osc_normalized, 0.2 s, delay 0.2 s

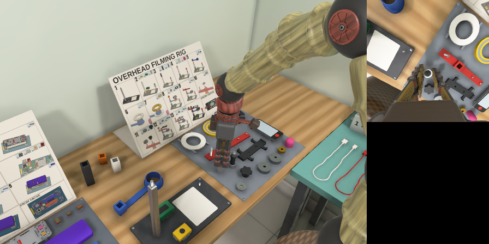R 461 -119 64, 0 0 -100, 58 -81 0, 23. Base. Camera 32 440 795, 57 -52 -64, -67 -74 0

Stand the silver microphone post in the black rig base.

[0.004, 0.124, 0.051, -0.003, -0.001, 0.347, 0.77, 0.000, 0.000, 0.000]
